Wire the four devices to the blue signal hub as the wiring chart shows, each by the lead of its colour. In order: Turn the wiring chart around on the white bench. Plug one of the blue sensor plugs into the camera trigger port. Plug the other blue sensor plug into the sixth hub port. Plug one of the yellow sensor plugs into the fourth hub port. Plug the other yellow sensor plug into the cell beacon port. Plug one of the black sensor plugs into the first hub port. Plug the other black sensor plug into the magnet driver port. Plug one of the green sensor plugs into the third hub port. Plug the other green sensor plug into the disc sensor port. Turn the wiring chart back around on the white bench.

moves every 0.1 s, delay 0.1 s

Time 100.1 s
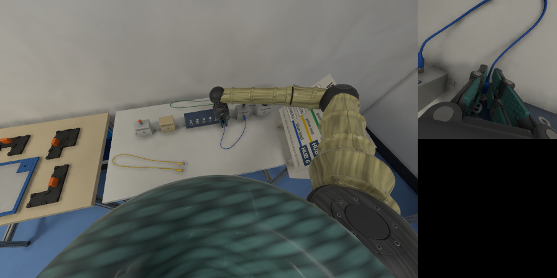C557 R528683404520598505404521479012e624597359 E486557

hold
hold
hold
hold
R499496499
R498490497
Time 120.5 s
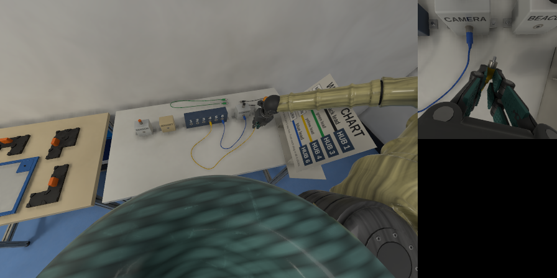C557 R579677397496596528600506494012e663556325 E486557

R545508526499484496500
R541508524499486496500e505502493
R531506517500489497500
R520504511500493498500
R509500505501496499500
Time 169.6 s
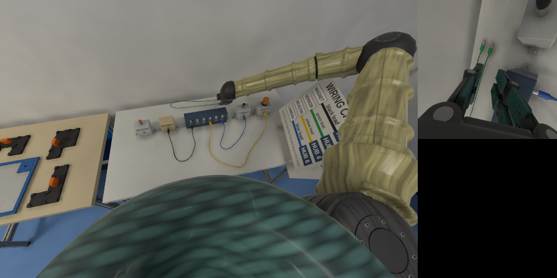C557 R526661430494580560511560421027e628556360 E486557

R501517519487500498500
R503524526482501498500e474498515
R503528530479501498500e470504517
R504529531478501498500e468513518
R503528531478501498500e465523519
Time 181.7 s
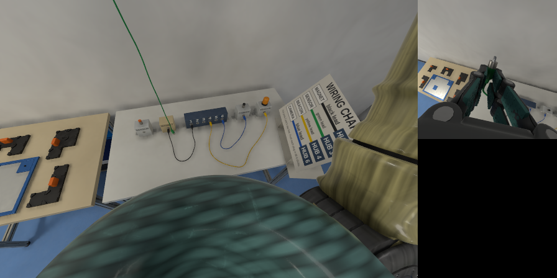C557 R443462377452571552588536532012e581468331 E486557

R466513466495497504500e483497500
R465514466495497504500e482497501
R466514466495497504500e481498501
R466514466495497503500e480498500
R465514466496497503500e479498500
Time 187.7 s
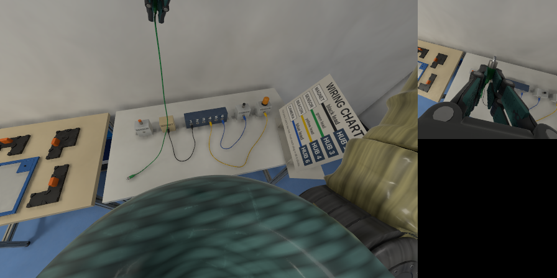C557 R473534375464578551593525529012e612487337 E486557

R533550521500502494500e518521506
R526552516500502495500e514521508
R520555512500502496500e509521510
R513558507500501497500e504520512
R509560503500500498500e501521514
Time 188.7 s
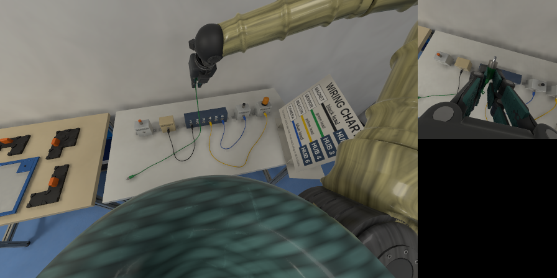C557 R492597386475583550596513525012e621512349 E486557

R507561501500500499500e494530518
R507561501500500498500e493532519
R507561501499500498500e492534518
R506560502499501498500e491535518
R506559502499501498500e491534516
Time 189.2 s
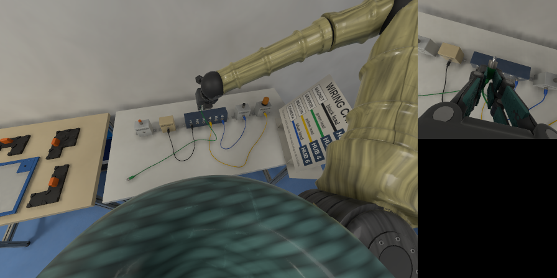C557 R496630387478584550596510524012e617528359 E486557

R505558501499501498500e488533516
R505558500499500497500e487533515
R505556501500500497500e485532514
R505555501500501497500e486533513
R504551501500501498500e488532511
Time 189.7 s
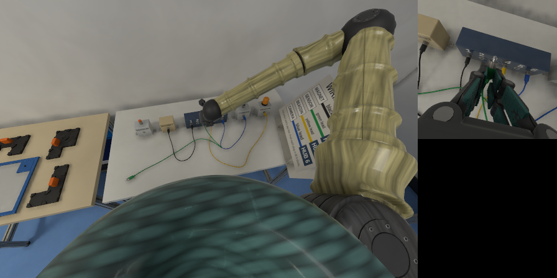C557 R499659388483586549597506523012e611546368 E486557

R504547500499501498500e490532508
R503537500
R502527501
R501517500
R501511499
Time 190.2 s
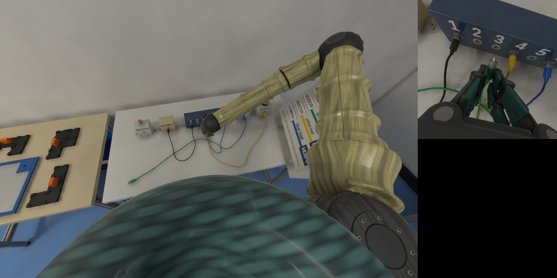C557 R501683389486587548598504522012e605561372 E486557

R500505499
hold
hold
hold
hold
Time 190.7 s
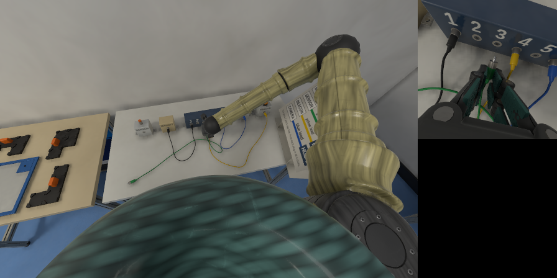C557 R501685389486587548598504522012e604563373 E486557

R500500501497500499500
R499499502494500498500e496492501
R498498504489500496500
R498498505486500495500
R498497505484500495500e486479503
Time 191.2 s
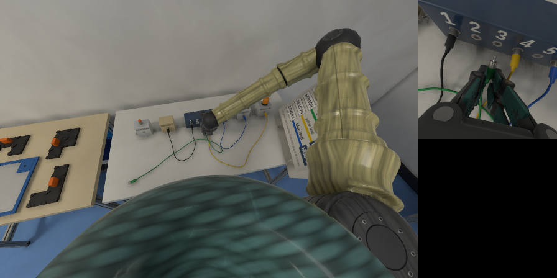C557 R501684390489592538598503522012e602559373 E486557

R498497505484500495500
R498497506484500495500
R498497506484500495500
R497497506486500496500
R497497506489500497500
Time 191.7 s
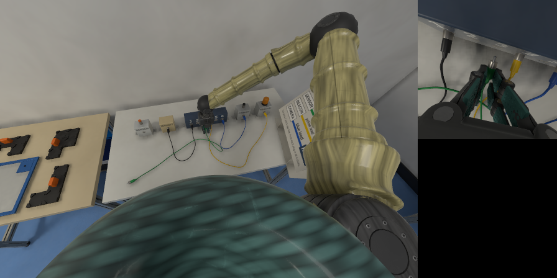C557 R500683393498599510598500521012e594550375 E486557

R498498506493500498500
R498499506
R498500506
R498500506e502504500
R499500506e502503500
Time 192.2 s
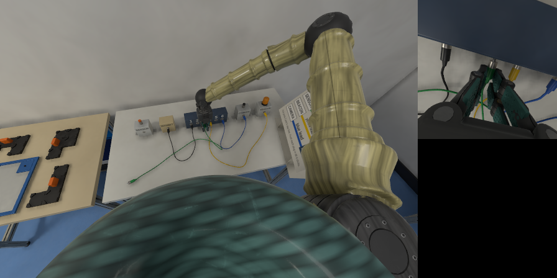C557 R499683396500600501598500521012e591550376 E486557

R499500508e498503501
R497499510
R496499511
R496499511
R497499509
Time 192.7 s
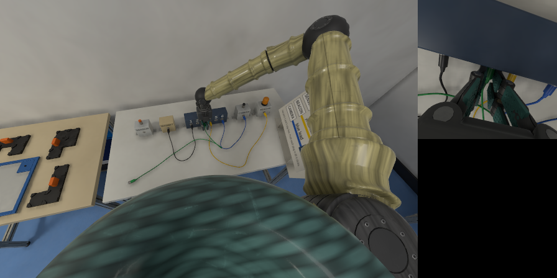C557 R499683399501600500598499521012e590552377 E486557

hold
hold
R497499507
R498499504
R498499502
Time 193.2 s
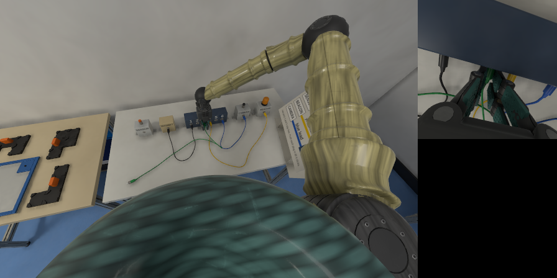C557 R498683399501600499598499521012e590552377 E486557

R499499500
hold
hold
R499499499
R499499498
hold
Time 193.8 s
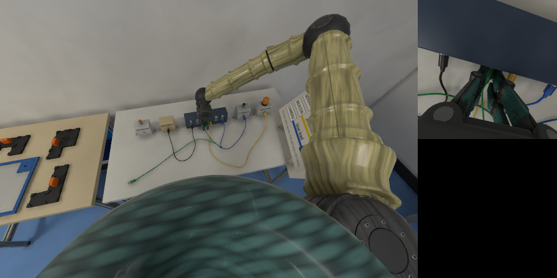C557 R499683398500600501598500521012e590551376 E486557

R499499498500499500500
hold
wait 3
R499499499
R499499499500500500515
hold
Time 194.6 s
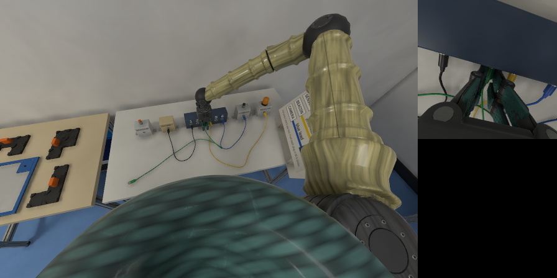C557 R499683398500600501598500521013e590551376 E486557

hold
hold
R500499500
R500495499
R499489498e506496498
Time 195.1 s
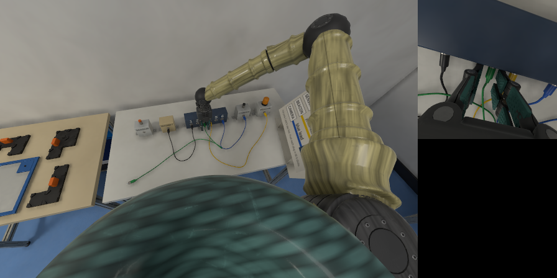C557 R498683398500600501598500521027e590551376 E486557

R498482495501500501500
R495478491501502502500
R485480482503506504500
R475485474505510506500e496489499
R467492467506513508500e491497502
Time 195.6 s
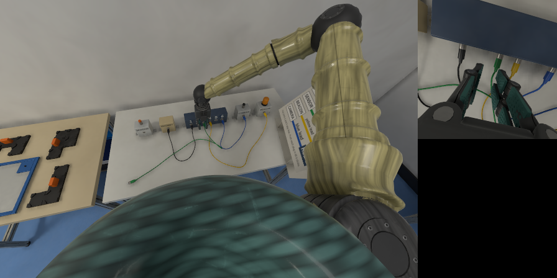C557 R494674392496600505599504515027e592546374 E486557

R462495463507515510500e487503504
R461496462507515511500e485510506
R461497461506515512500e487517507
R461497462504515512500e483524507
R461499461501515511500e483528508
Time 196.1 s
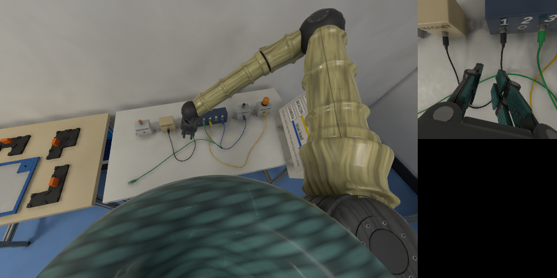C557 R476671375482597519598520492027e585549377 E486557

R461499461499514511500e478530507
R462499462497514510500e476532506
R461500461496514510500e475534506
R461500461495514510500e472534505
R462500461495513510500e470536502
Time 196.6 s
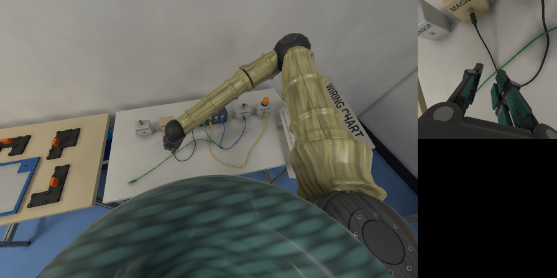C557 R453671352468592523585538463027e573566381 E486557

R462501461494513509500e471540501
R461499462494513510500
R461503461494513510500
R461503461494513509500e464542494
R462504462493513508500e464544491
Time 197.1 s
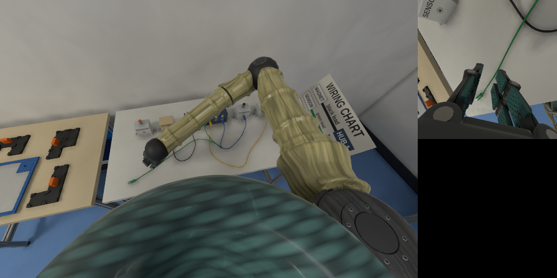C557 R432671331458588523565546440027e554584381 E486557

R462505462493513509500e464544488
R462506462493512509500e464543485
R463506462493511508500e465542483
R466505466493511507500e468538482
R475504474495508506500e477529485
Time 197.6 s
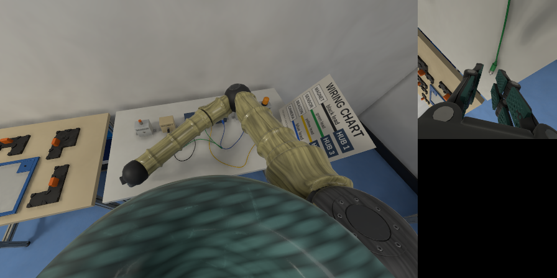C557 R411674310451585521542544421027e534607374 E486557

R484502484497505504500
R493501492
R498500497500501501500
R500500500500500501500
hold
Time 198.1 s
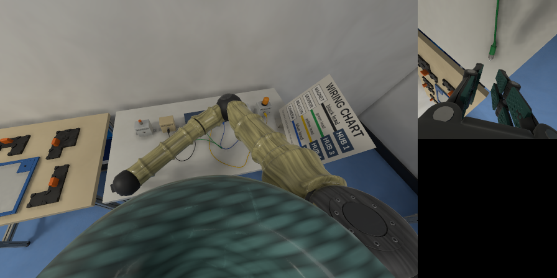C557 R405675304448583521534543416027e526616369 E486557

hold
hold
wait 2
R501500500
hold
hold
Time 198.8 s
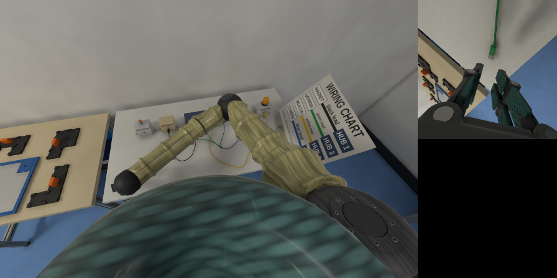C557 R406675304448583521534543416027e527616369 E486557

hold
R500502502499500497500
R501504505497500494500
R502508509495500489500e495492502
R504511512494501484500e491490502
R504513514493501481500e487488501
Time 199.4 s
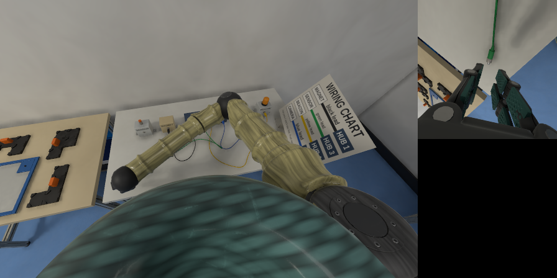C557 R406677307456588518538536415027e526613370 E486557

R504514515492500480500e486489500
R504514515491500480500e485492498
R504513514492501481500e484496496
R503513511494501485500e486498496
R502514507496500489500e488503495
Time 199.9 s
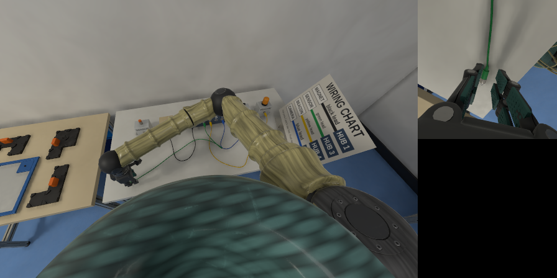C557 R409684314490599504545508411027e519609369 E486557

R502513504498500494500e494505496
R501512502e497505497
R500509500500500499500e499504498
R500505499
hold
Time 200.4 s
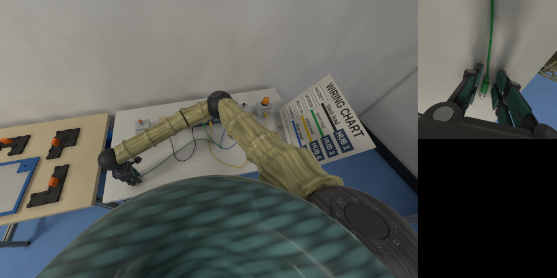C557 R409691317501600500545500411027e516611367 E486557

R500501500500500501472
R500500500
hold
hold
hold
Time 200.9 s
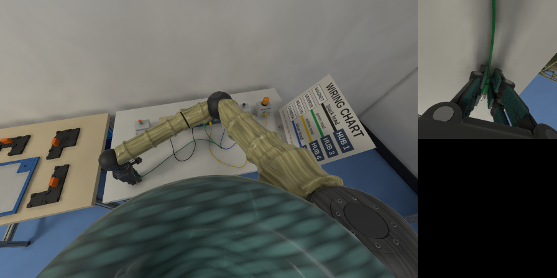C557 R409691316500600500545500411012e516612367 E486557

hold
R500495500
R500489501501501500500
R500483506502505502500e506493505
R500479511503510505500e511494506
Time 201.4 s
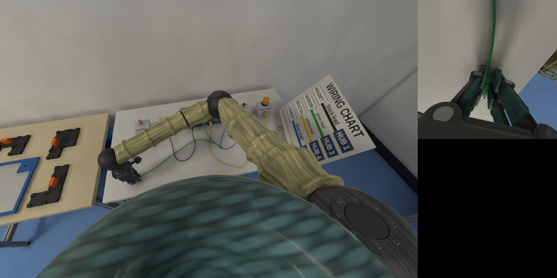C557 R409689317500600500544500410012e516610368 E486557

R500478520506518509500e518494508
R500478527508524513500e524497508
R500480530507527516500e528502507
R500481531506529517500e528506505
R500482534504530516500e528510503
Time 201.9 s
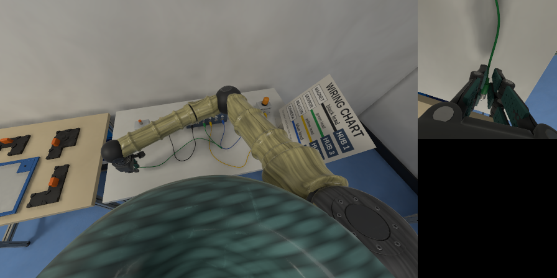C557 R409678328483598514509515402012e526608372 E486557

R501483537502531515500e525512501
R501485540500532514500e522514499
R500485542498533513500e520515498
R500486543497533513500e517516496
R501487543498532514500e515517495
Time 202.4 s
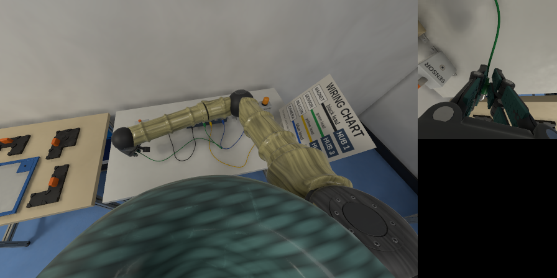C557 R409668349471591530449511415012e539614372 E486557

R501487542498532514500e512516495
R501486541499531513500e506514495
R501487537501529510500e498510495
R500488531503525506500
R500491521504519502500e487490503
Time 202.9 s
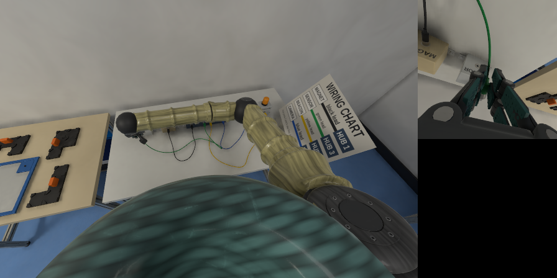C557 R410661371471585544410492457012e544622369 E486557

R500494512504512500500e488480507
R500497506503506499500e493484506
Re497494502
R500500499500500500500
hold
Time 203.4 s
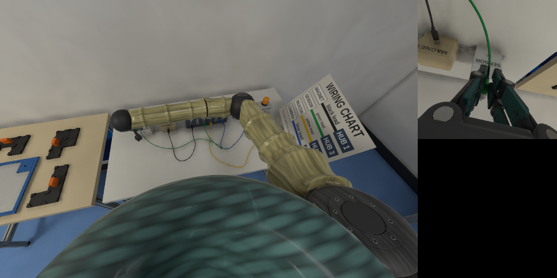C557 R410658378480582554403492476012e540616371 E486557

R499501499499500500500
R499506498496500498500
R500512495492500497500
R500520493487500495500
R499525491483500494500e492514493
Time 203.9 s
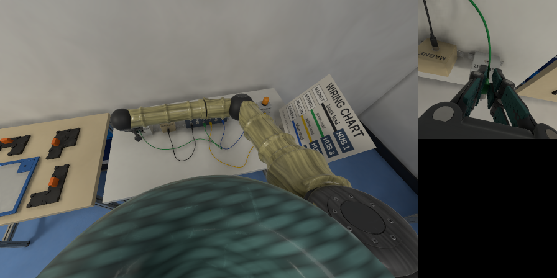C557 R411662376482587547403492477012e539617371 E486557

R499528489481500493500e491516492
R500529489481500493500e490516491
R499526492482500493500e489514491
R499525495482500493500e488511492
R498521503486500495500e488508494
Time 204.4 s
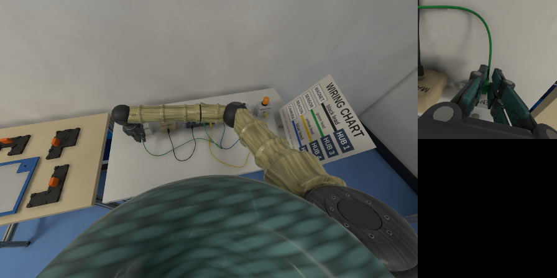C557 R410677371495599514402498479012e534625367 E486557

R497516510489500496500e489505495
R498510511494500498500
R498504509498500499500
R498501507
R498500507
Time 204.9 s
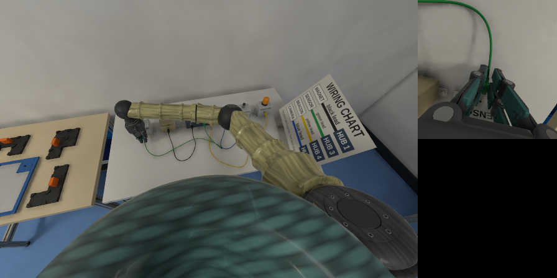C557 R409683376500600500402500479012e529627365 E486557

R498499507
R498499508
R498500510
R497500512e498500499
R497500511
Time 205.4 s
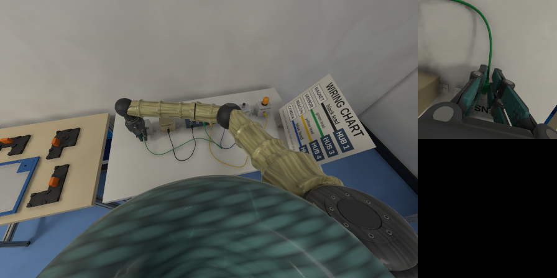C557 R408683379500600499402500479012e527625365 E486557

R497500511
R497500511
hold
R498500507
R498500505
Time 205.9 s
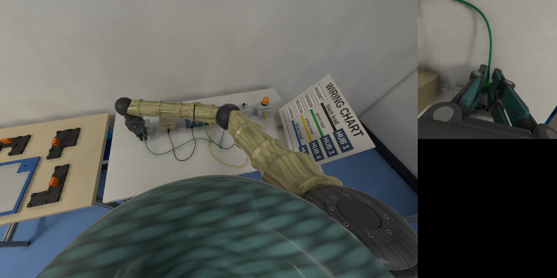C557 R408683380501600498402501479012e526626365 E486557

R499500503
R500500501
hold
hold
R500499500
R500499499
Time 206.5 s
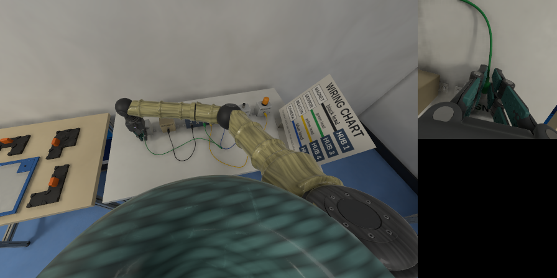C557 R408683379500600500402500479012e528626365 E486557

R500499498
R500499497
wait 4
R500499498
hold
R500499499500500500515
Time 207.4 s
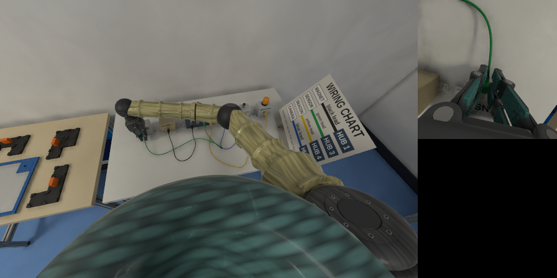C557 R408683379500600500402500479012e528626365 E486557

hold
hold
hold
R500499500
R500495499
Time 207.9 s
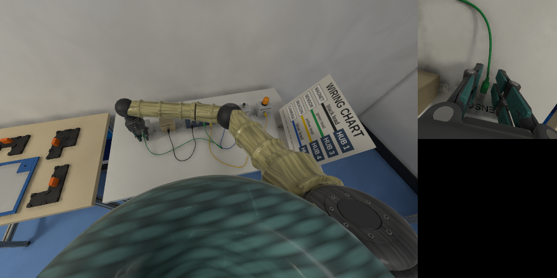C557 R408683379500600500402500479028e528625365 E486557

R501489498e501499501
R503480497e504496503
R506471496500500501522e507491506
R513464497501500501500e515488509
R521460498502501502500e523487511
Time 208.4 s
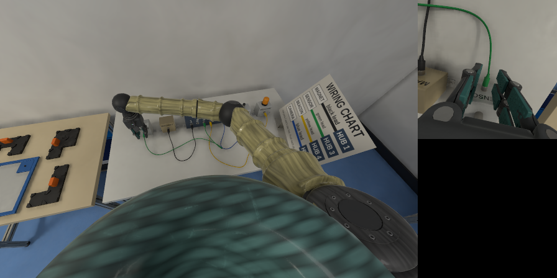C557 R410673377499600501402499479039e530623366 E486557

R527457499503501502500e529487511
R530456500503501503500e533483512
R532456499503501503500e536467517
R532456499503502503500
R532455500503502502500
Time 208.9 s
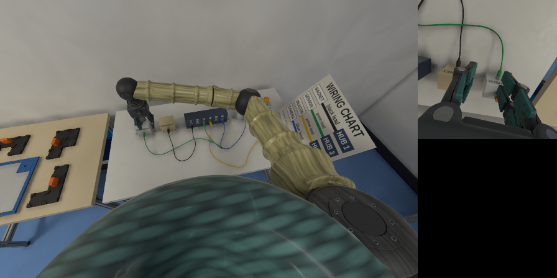C557 R425649377493599507402495481050e546613373 E486557

R532456499502501502500e534468510
R532455500502501503500e535463509
R532455500503501503500e536466507
R532455499503501503500e532475503
R532455499502501503500e531476501
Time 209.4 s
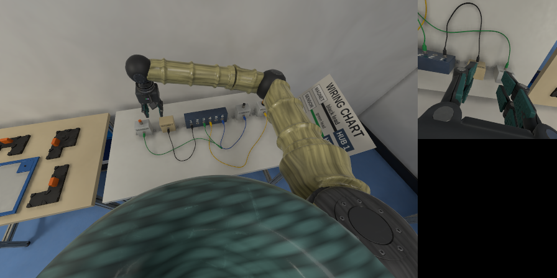C557 R443625376487598514402490483049e565595379 E486557

R532455500502502502500e536459502
R532456500503502502500
R532455499503501503500
R531454499503501503500e532479495
R531455500503501503500e530481493
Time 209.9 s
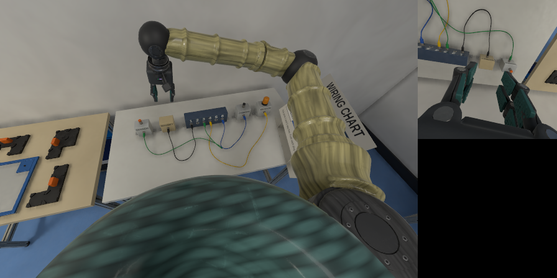C557 R460600376482596520402485484049e584577379 E486557

R531456500502502503500e531480493
R532455500502502503500
R532457499503501503500e537465487
R534457500503501503500
R537465499502502502500
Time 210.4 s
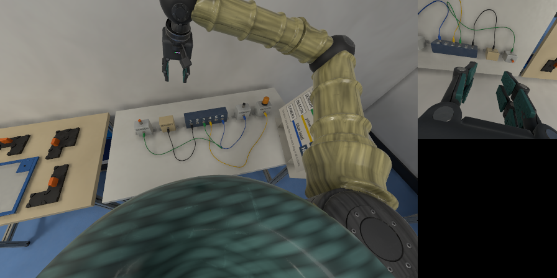C557 R477577375476594526403479486049e602564373 E486557

R542476499e540491481
R547487499500501499500e543500479
R552495499e546503474
R554499499499502498500e549503470
R555500498499502498500e548505467
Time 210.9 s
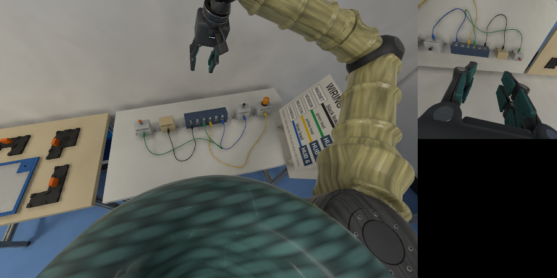C557 R502568375476593528403479488049e625558362 E486557

R554500498499502498500e545504465
R554500498499502498500e545505462
R555500498499501497500e544506460
R555500498499501497500e541505458
R554500499499502498500e539503455
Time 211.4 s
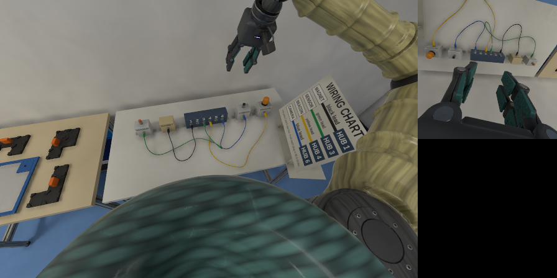C557 R532568374480594528402482491049e650561342 E486557

R554501498499502498500e536503453
R553500498499502498500e533503453
R553499498500502498500e529503453
R554499498500502497500
R554501498
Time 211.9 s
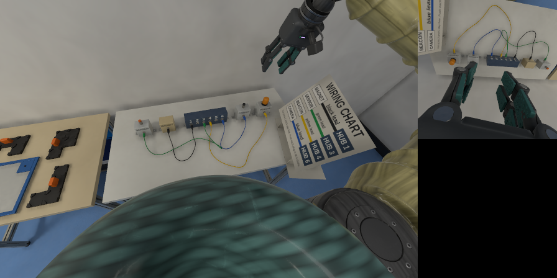C557 R562568373483595527401484494049e670563316 E486557

R553501498499501499500
R552505498498501500500
R551510498497501502500
R550516498496501505500
R549519498495501507500
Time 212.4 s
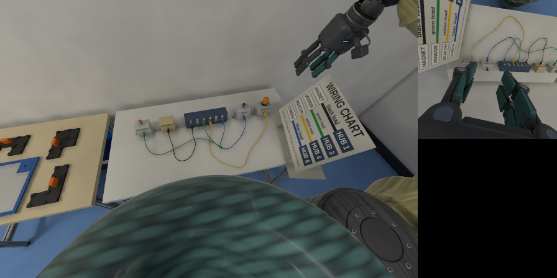C557 R591572372482595524402482496049e682564287 E486557

R549520498495500507500e509497448
R549520498495500507500e507498453
R548520498495500507500e504497460
R548520498496500507500e502498466
R548521498495500507500
